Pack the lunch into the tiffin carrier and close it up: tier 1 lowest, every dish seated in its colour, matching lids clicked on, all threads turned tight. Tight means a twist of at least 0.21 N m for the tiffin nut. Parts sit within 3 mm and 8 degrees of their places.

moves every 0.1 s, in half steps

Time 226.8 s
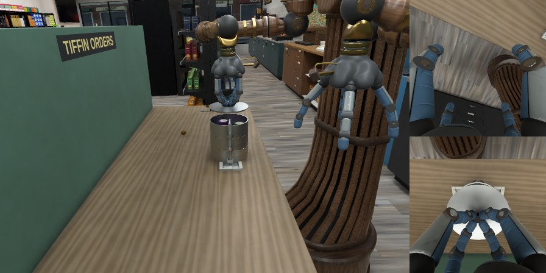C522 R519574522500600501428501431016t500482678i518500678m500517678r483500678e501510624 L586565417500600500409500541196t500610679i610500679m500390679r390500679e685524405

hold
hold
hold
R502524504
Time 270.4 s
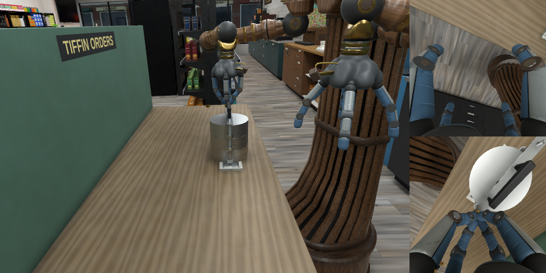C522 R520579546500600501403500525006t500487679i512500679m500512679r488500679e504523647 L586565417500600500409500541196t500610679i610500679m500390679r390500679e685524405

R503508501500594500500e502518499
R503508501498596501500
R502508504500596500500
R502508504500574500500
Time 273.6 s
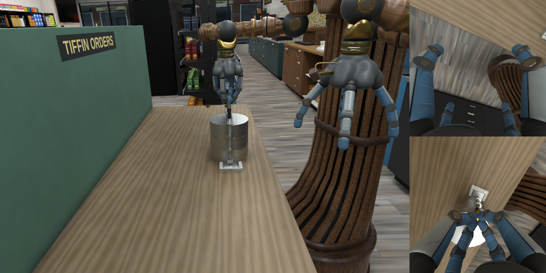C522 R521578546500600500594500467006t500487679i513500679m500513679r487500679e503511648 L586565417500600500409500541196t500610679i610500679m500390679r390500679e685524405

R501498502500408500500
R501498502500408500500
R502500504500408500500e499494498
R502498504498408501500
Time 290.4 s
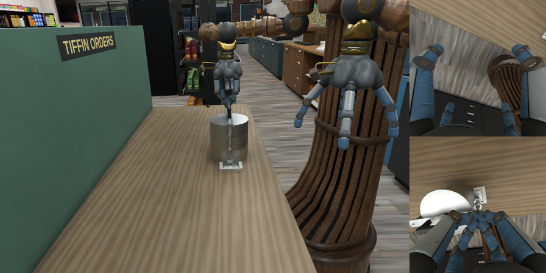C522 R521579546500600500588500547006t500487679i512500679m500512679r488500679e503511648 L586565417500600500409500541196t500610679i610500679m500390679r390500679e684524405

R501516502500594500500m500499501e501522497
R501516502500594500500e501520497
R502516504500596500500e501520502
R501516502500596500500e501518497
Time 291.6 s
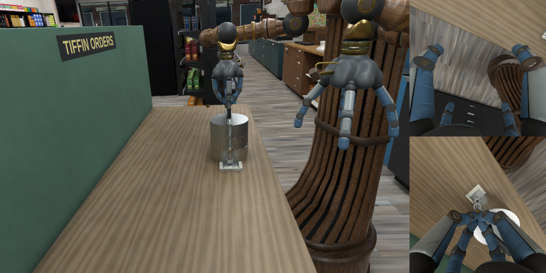C522 R521580546500600500494500400005t500487679i511499678m500511678r488500678e504519648 L586565417500600500409500541196t500610679i610500679m500390679r390500679e684524405

R501516502500596500500i501502501e503520496
R502516504500596500500e503522494
R502516504500596500500i502503501e503522496
R502516504502596499500m499500500e503524496
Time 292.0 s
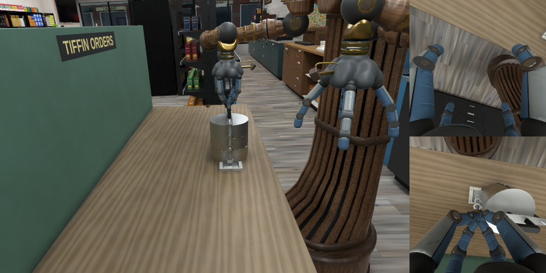C522 R521579546499600500431499428006t500486680i511499679m501512679r489501679e504522648 L586565417500600500409500541196t500610679i610500679m500390679r390500679e684524405

R502516504502596499500e503524496
R502518504500596500500i501502500r499498501e504528495
R502518504500596500500m497500500e504528495
R504518503499594498500r499495501e505528497
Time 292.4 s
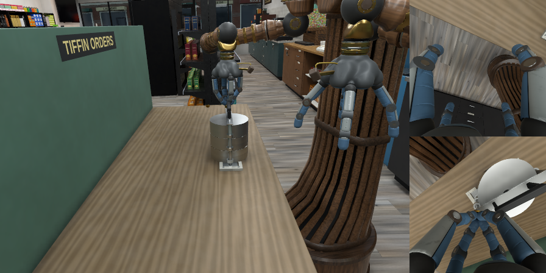C522 R520580546499600500402499482007t500486680i512498678m503512678r489505678e505525647 L586565417500600500409500541196t500610679i610500679m500390679r390500679e685524405

R504516503499596498500m495500501e505530497
R505516502499598498500r498493502e505530497
R505516504499600498500m493500501r497493502e507530496
R505518504499600498500i500502500r498492501e508534498
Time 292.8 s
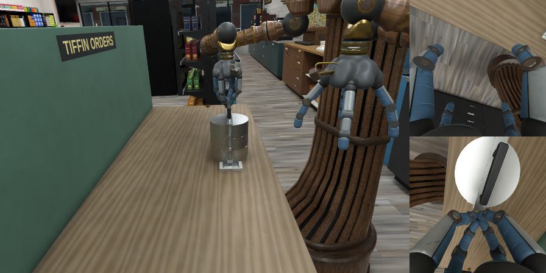C522 R520580546499600500419499559006t500486680i514498679m503511678r490503678e506529647 L586565417500600500409500541196t500610679i610500679m500390679r390500679e685524405

R506518503499598498500i499502500m492501500r497491501e508534494
R505508502499570498500t500503499r496491502e501504497
R505494502501530497500t500504498m490502501e492466502
R505490502500498500500t500503499r497497502e492460502
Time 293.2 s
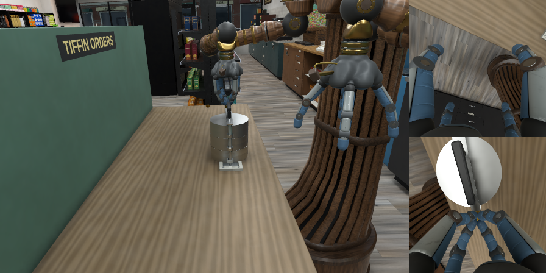C522 R520579546500600500448500585007t500486680i513500679m496513679r487497680e505528647 L585565417500600500409500541196t500610679i610500679m500390679r390500679e685524405

R504492503500476500500t500503499m501500500r500501500e496478500
R504496503500450500500t500502499r502503499e497488499
R502498504500424500500m504499500
R502498504500410500500m503499500e497486504
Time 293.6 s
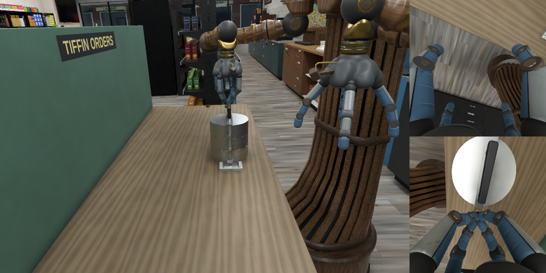C522 R521578546500600501416499554007t500487679i513500679m499513679r487499680e505524647 L586565417500600500409500541196t500610679i610500679m500390679r390500679e685524405

R501500502499406498500
R501500502499406498500
R501500502498408501500e498486501
R502498504498408501500
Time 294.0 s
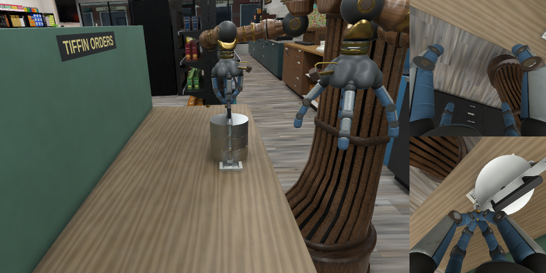C522 R521578546500600500401500486006t500487679i513500679m500513680r487500679e504521648 L586565417500600500409500541196t500610679i610500679m500390679r390500679e685524405

R502498504500408500500
R501500502500434500500
R501500502500472500500
hold
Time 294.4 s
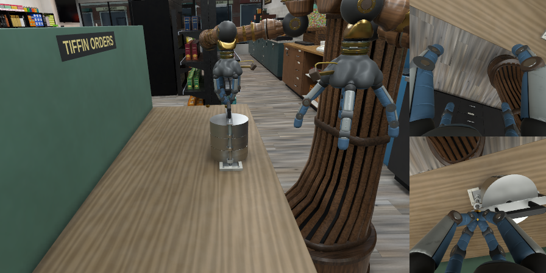C522 R521578546500600500414500449006t500487679i513500679m500513680r487500679e504520648 L586565417500600500409500541196t500610679i610500679m500390679r390500679e685524405

hold
R502498504500462500500e498488501
R502498504500420500500
R502500504500406500500
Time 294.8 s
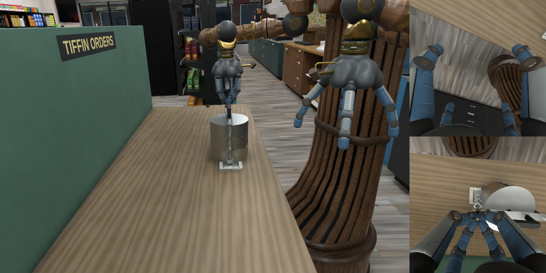C522 R521578546500600500439500421006t500487679i513500679m500513680r487500679e504518648 L586565417500600500409500541196t500610679i610500679m500390679r390500679e685524405

R502500504500406500500e498490501
R501500502500406500500
R501498502500404500500
R501498502498404501500e499488498
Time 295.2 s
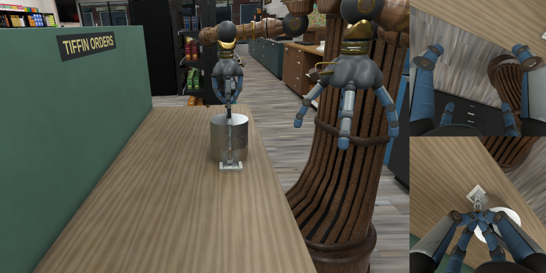C522 R521578546500600500507500400006t500487679i513500679m500513680r487500679e504517648 L586565417500600500409500541196t500610679i610500679m500390679r390500679e685524405

R502498504498406501500
R502500504500406500500
R504500503500404500500e499492494
R501500502500404500500
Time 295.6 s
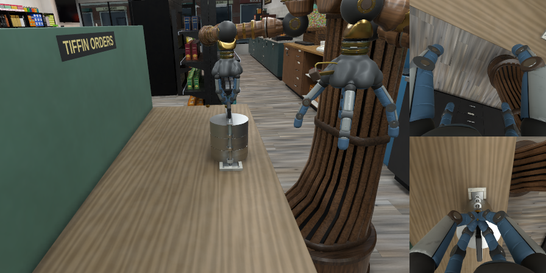C522 R521578546500600500572500430006t500487679i513500679m500513680r487500679e504515648 L586565417500600500409500541196t500610679i610500679m500390679r390500679e685524405

R501500502500406500500
R502502504500406500500e499494498
R502502504498406501500
R502506504498430501500
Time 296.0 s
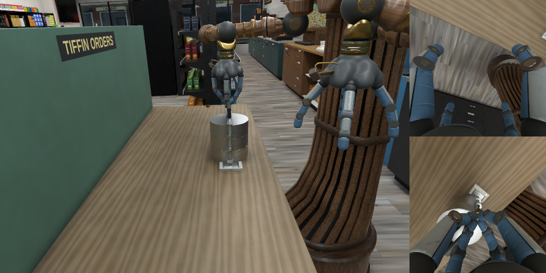C522 R521579546500600500599500486006t500487679i513500679m500513680r487500679e504513648 L586565417500600500409500541196t500610679i610500679m500390679r390500679e685524405

R502514504500470500500
R502516504500518500500e500502496
R502516504500564500500i499500500m500499500
R499514503500590500500r500501500
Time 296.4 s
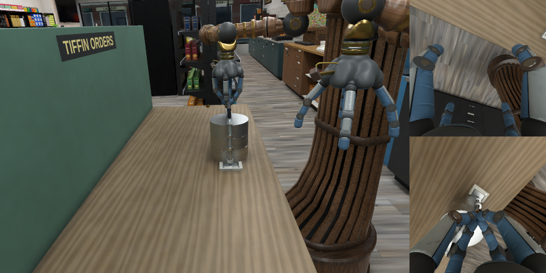C522 R521580546500600500595500470006t500486680i512498678m501511678r489500678e504514649 L586565417500600500409500541196t500610679i610500679m500390679r390500679e685524405

R499514503500598500500
R501514502500600500500e501516497
R501516502500598500500i500503500m497500500
R499516503500598500500m495500500
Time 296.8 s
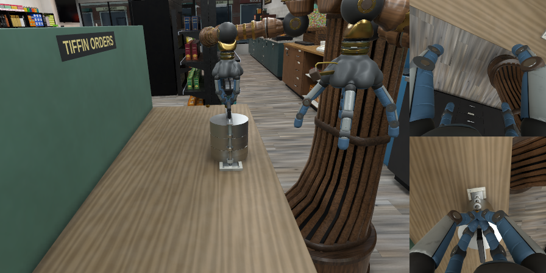C522 R521580546500600499552499414006t500486680i511497678m503511678r489502678e504516649 L586565417500600500409500541196t500610679i610500679m500390679r390500679e684524405

R499516503500598500500i500505501m494500501r500498501e502520492
R499514503502598499500i500506501m494501501e501514493
R499516503502600499500i500508501m493500501r500494501
R500516504500600500500t500502499m493501501
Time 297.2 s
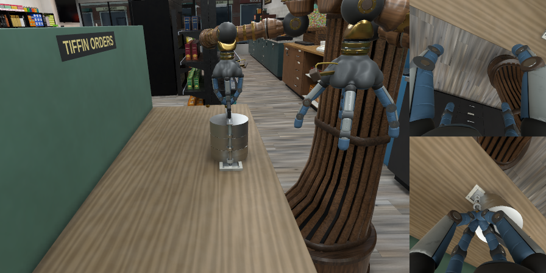C522 R521579545500600500481500402006t500486680i511498679m503511679r489503679e504519648 L586565417500600500409500541196t500610679i610500679m500390679r390500679e685524405

R500516504500598500500i501508501m492501501r499494501e503522494
R500516504502598499500i501506501r499493501e502520495
R500516504502598499500i501506501m492501501e503524496
R500512504502586499500i501503500m492501500r499497500e503522496
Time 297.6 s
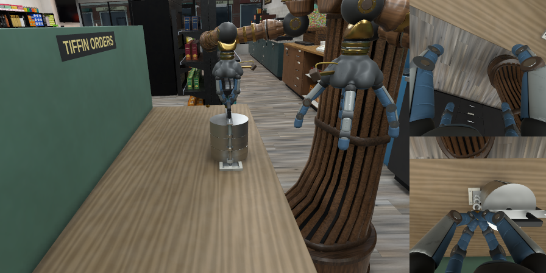C522 R521579545500600499422500438006t500486680i511499679m500511679r489499679e505522648 L586565417500600500409500541196t500610679i610500679m500390679r390500679e684524405

R501500506502552499500i501501500e500506496
R501492506i501501500m494502500r499500500
R500490504m501500500r500501500
Rr501502500
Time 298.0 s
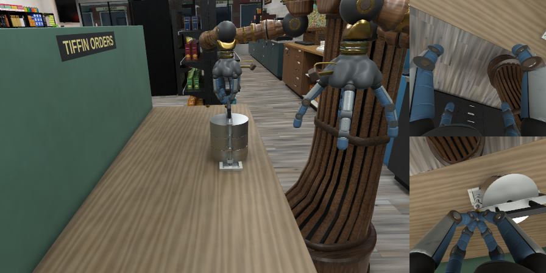C522 R520578546500600500413500450008t500486680i513500679m497514680r487499679e505523648 L585565417500600500409500541196t500610679i610500679m500390679r390500679e684524405

Rm504498500
Rm502498499
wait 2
Ri499500500
R501500502
hold
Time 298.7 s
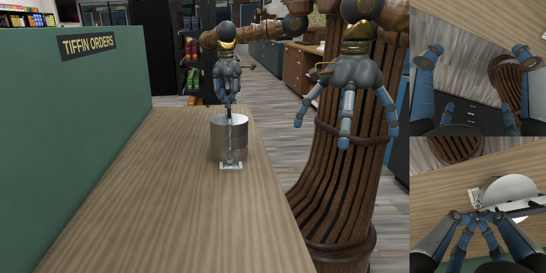C522 R520578546500600500413500450007t500487680i513500679m499513679r488500679e504522648 L586565417500600500409500541196t500610679i610500679m500390679r390500679e685524405

hold
R504500503500480500500t500500499i500500499m500500499r500500499
R502500504498462501500t500495499i506500499m500506499r494500499
R502498504498456501500t500489500i512500500m500511500r488500500
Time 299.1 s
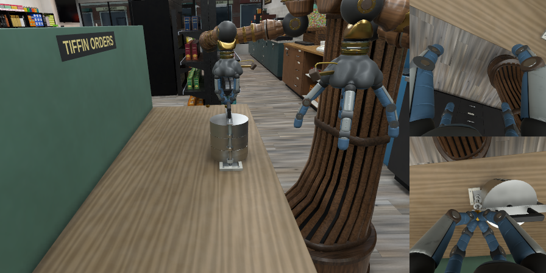C522 R521578546500600500424500435012t500484679i515500678m499516678r485500678e505522648 L586565417500600500409500541196t500610679i610500679m500390679r390500679e685524405

R502498504500454500500t500488500i514500500m501513500r486500500
R501500502501454502500i510500501e497486495
R501502502501458502500t500496500
R504508503500474500500
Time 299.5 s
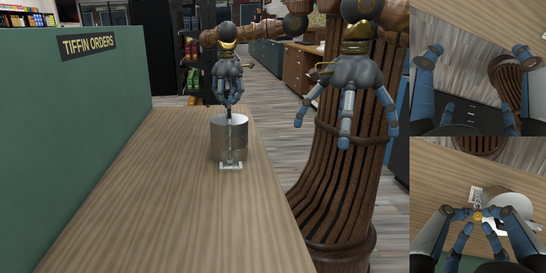C522 R521579546500600500449500414034t500474679i526500679m500527679r473500679e504520648 L586565417500600500409500541196t500610679i610500679m500390679r390500679e685524405

R504518503
R501520502
R499516503
hold
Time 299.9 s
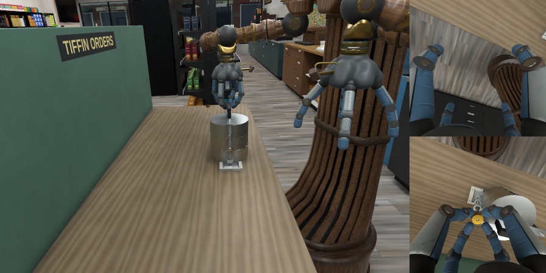C522 R520583546500600500450500413034t500473679i526500679m500527679r473500679e505523648 L586565417500600500409500541196t500610679i610500679m500390679r390500679e685524405

hold
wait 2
Rt500503500i497500500m500498500r502500500
Rt500506500i495500500m500496500r504500500
Ri495500500m500496500r504500500
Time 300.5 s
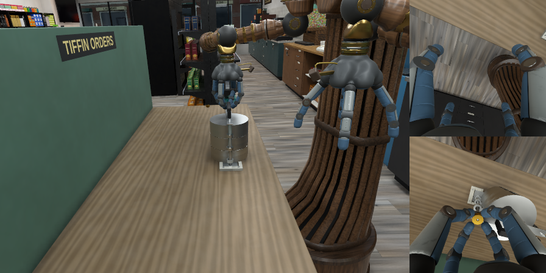C522 R520583546500600500450500414028t500477679i524500679m500525679r475500679e505523648 L586565417500600500409500541196t500610679i610500679m500390679r390500679e685524405

Rt500506500i494500500m500495500r505500500
Rt500500499i499500499m500495500r505500500
Rt500500499m500495500r505500500
R501500502t500506497i492499496m500495497r505500497
Rt500515494i481500491m500485491r515500491
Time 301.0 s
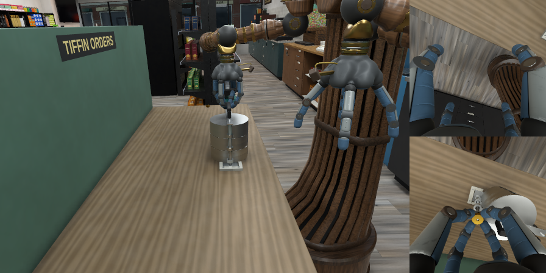C522 R520583546500600500450500414024t500478679i522500679m500521679r479500679e505523648 L586565417500600500409500541196t500610679i610500679m500390679r390500679e685524405

Rt500519491i475500487m500480487r520500487
Rt500517491i477499488m500480488
Rt500518489i475499485m501477486r523500486
Rt500516491i478498487m501480488r520500488
hold
R501498502500502500500t500519489i474498484m501475485r524500485
R501498502500514500500t500521488i471498482m501473483r527500483
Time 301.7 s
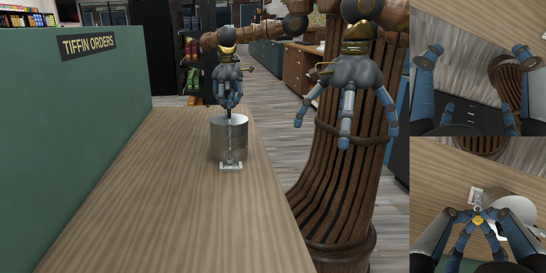C522 R521583546500600500449500414021t500480679i520501679m500521678r480500678e505523648 L586565417500600500409500541196t500610679i610500679m500390679r390500679e685524405

R501498502498528501500t500522487i470498481m501471482r528500482
R501498502498534501500t500516491i477499487m500479487r521499488
R501498502500534500500t500518490i475501486m499477486r522498487
R501498502500536500500t500516491i477502487m497479488r520496488e500502496
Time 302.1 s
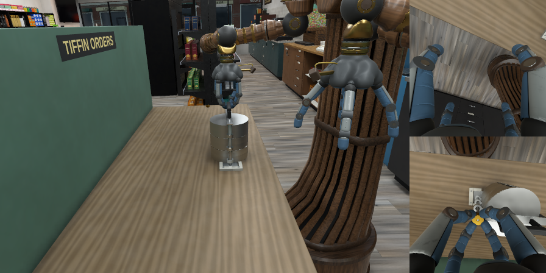C522 R521583546500600500433500426021t500480679i520498679m503521678r480502678e505525648 L586565417500600500409500541196t500610679i610500679m500390679r390500679e685524405

R501498502498534501500t500518490i475504485m496477486r522495487
R501498502499520503500t500520488i472505483m495475484r525494484
Rt500522487i470505481m495472482r527493482
R501498502500502500500i470506481m494472482
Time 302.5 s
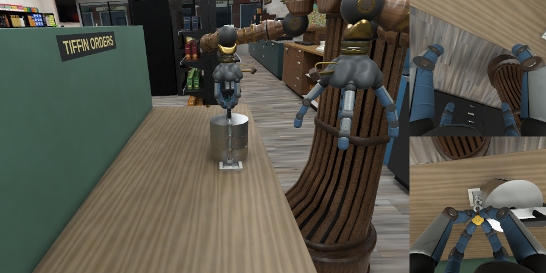C522 R521583546500600500421500439021t500480679i520497679m504520678r480503678e505525648 L586565417500600500409500541196t500610679i610500679m500390679r390500679e685524405

Rr527492483
hold
hold
Ri470507481m493472482r527491483
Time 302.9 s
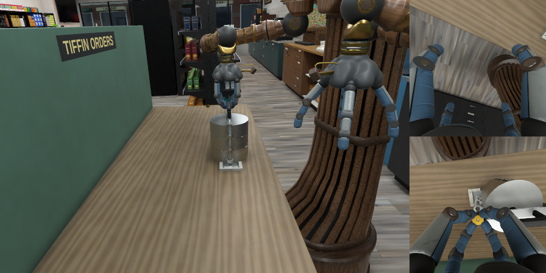C522 R521583546500600500420500439021t500480679i520498679m503520678r480503678e505525648 L586565417500600500409500541196t500610679i610500679m500390679r390500679e685524405

hold
hold
R501498502500508500500
R501498502500516500500t501522487i470508481m493472482r527491482
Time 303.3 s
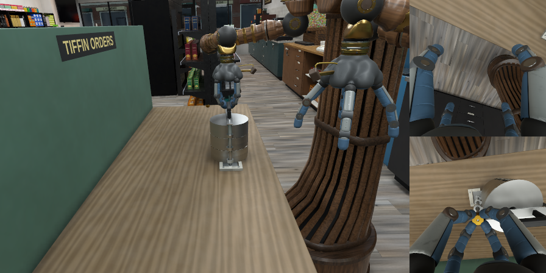C522 R521583546500600500419500441021t500480679i520498679m502520678r480501678e505526648 L586565417500600500409500541196t500610679i610500679m500390679r390500679e685524405

R501498502500520500500
R501498502499518503500
R501498502499518503500
R501498502500518500500
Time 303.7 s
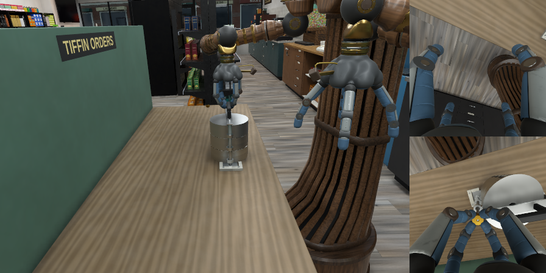C522 R521583546500600500412500452021t500480679i520499679m502521678r480501678e505526648 L586565417500600500409500541196t500610679i610500679m500390679r390500679e685524405

R501498502500512500500
hold
Rt501522487i470509481m492472482r528491482
hold
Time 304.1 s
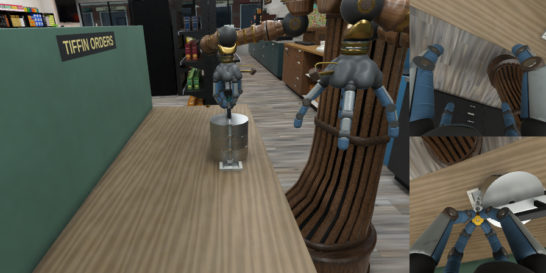C522 R521583546500600500411500455021t500480679i520499679m502521678r480500678e505527648 L586565417500600500409500541196t500610679i610500679m500390679r390500679e685524405

hold
hold
hold
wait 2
Rt501518490i476503486m496477486r523497486
